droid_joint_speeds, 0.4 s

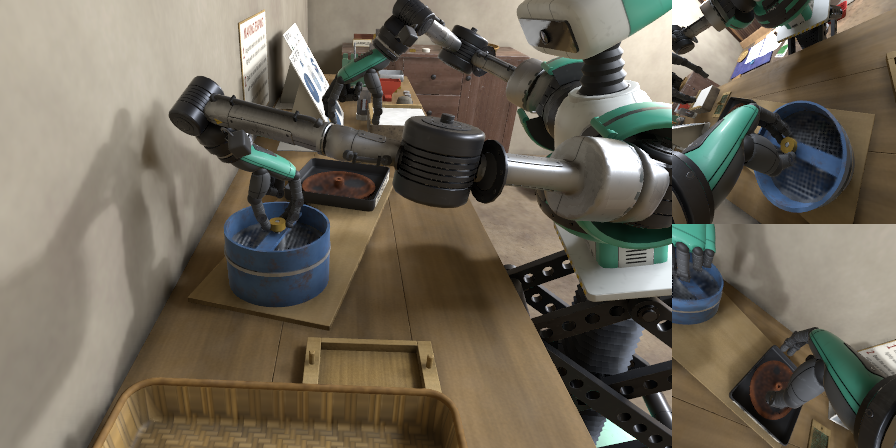R joints 122 46 -78 115 78 -88 60, 520 -89 213, -1 0 -100, 99 16 -1, 70, tips 15 4 124, 23 89 125, 7 89 125, -10 40 66, -21 39 59. L joints 115 23 -96 37 130 -114 -116, 601 203 119, 0 0 -100, 74 67 0, 19, tips 15 -28 124, 24 -64 125, 6 -62 125, -11 -43 56, -22 -42 51. Torso joints 138. Base. Camera 391 866 486, 15 -87 -48, -98 -18 2

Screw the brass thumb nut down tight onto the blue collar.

[0.00, 0.00, 0.00, 0.00, 0.00, 0.00, 0.00, 0.27, 0.000, 0.000, 0.000, 0.000, 0.000, 0.000, 0.000, 0.000, 0.000, 0.000, 0.000, 0.000, 0.000, 0.000, 0.000, 0.10, 0.82, -0.01, 1.17, 0.11, 1.19, 1.67, 0.72, -0.003, 0.013, 0.001, 0.000, -0.011, 0.000, 0.000, -0.011, 0.000, 0.000, 0.000, 0.000, 0.000, 0.000, 0.000, 0.000, 0.000, 0.000, 0.000]
